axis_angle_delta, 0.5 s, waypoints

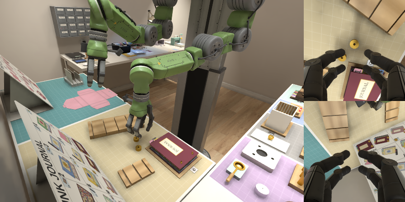R 608 -120 261, 24 3 -97, 50 85 15, 15, tips 19 -16 147, 18 16 147, -18 16 147, -18 -16 146. L 523 37 68, 1 0 -100, -100 -5 -1, 37, tips 18 27 147, 18 -26 146, -18 -26 147, -18 26 147. Base. Camera 932 397 518, -69 -52 -49, -62 78 5

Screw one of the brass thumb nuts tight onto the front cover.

right position: 0.3 0.0 -0.1; rotation: 0.43 0.51 0.74 0.3; gripper: 1.5; index: 0.0 0.0 0.0; middle: 0.0 0.0 0.0; ring: 0.0 0.0 0.0
left position: -0.3 -0.3 -4.4; rotation: 0.36 0.26 -0.90 0.6; gripper: 3.7; thumb: 0.0 0.0 0.0; index: 0.0 0.0 -0.1; middle: 0.0 0.0 -0.1; ring: 0.0 0.0 -0.1
base: 0.0 0.0 0.0
